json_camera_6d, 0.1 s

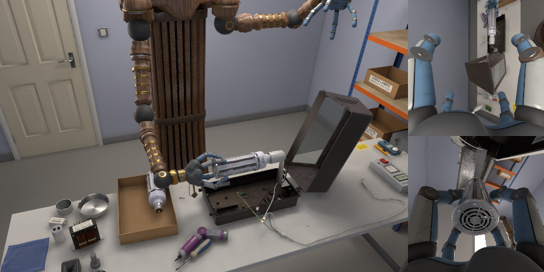R 82 149 1508, 95 -17 27, -28 -83 48, 87, tips 0 -56 179, 55 1 179, 0 51 178, -52 1 178. L 593 -532 1510, -33 93 -15, -83 -20 53, 195, tips 0 110 179, 110 0 179, 0 -110 179, -110 0 179. Camera 1197, 1 -83 -55
{"right": {"position": [0.082, 0.149, 1.508], "rotation": [-0.145, 0.527, 0.837, -0.281, -0.833, 0.476], "gripper": 0.087, "thumb": [0.000, -0.056, 0.179], "index": [0.055, 0.001, 0.179], "middle": [0.000, 0.051, 0.178], "ring": [-0.052, 0.001, 0.178]}, "left": {"position": [0.593, -0.532, 1.510], "rotation": [-0.460, -0.298, -0.836, -0.826, -0.203, 0.526], "gripper": 0.195, "thumb": [0.000, 0.110, 0.179], "index": [0.110, 0.000, 0.179], "middle": [0.000, -0.110, 0.179], "ring": [-0.110, 0.000, 0.179]}}

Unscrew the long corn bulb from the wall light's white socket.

{"right": {"position": [0.082, 0.149, 1.507], "rotation": [-0.154, 0.503, 0.850, -0.276, -0.848, 0.452], "gripper": 0.091, "thumb": [0.000, -0.058, 0.179], "index": [0.056, 0.001, 0.179], "middle": [0.000, 0.052, 0.178], "ring": [-0.054, 0.001, 0.178]}, "left": {"position": [0.593, -0.532, 1.510], "rotation": [-0.460, -0.298, -0.836, -0.826, -0.202, 0.526], "gripper": 0.195, "thumb": [0.000, 0.110, 0.179], "index": [0.110, 0.000, 0.179], "middle": [0.000, -0.110, 0.179], "ring": [-0.110, 0.000, 0.179]}}
